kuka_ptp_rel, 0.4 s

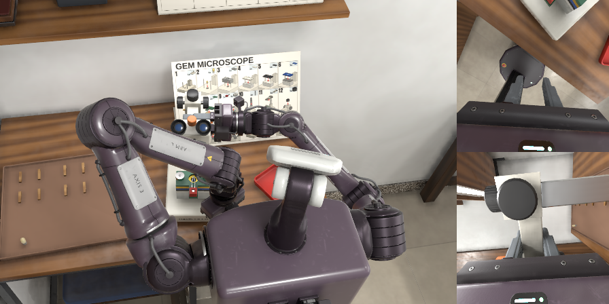R joints 39 19 -36 95 -46 9 134, 533 131 317, 16 99 -1, 0 -1 -100, 30. L joints 136 20 -122 139 -50 18 -125, 295 72 187, 0 -1 -100, 52 -85 1, 34. Torso joints 829. Base. Camera -357 224 1404, 58 -14 -81, -17 -98 4

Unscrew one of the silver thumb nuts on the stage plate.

R: PTP_REL {A1 1.69, A2 -0.37, A3 0.77, A4 0.36, A5 -0.98, A6 -0.74, A7 2.02}
R: GRIP(0.0)
L: PTP_REL {A1 -0.11, A2 0.04, A3 -0.27, A4 -0.36, A5 0.03, A6 0.08, A7 -0.45}
